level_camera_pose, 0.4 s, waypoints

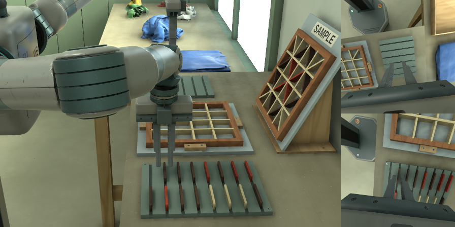R -13 564 907, 0 100 0, 100 0 4, 18. L 9 446 1500, 0 100 0, -4 0 100, 30. Camera 602, 0 43 90, 100 0 0
R497641477500600500600500504018 L502611625500600500496500600030

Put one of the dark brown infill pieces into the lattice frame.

R497647477500600500600500505018
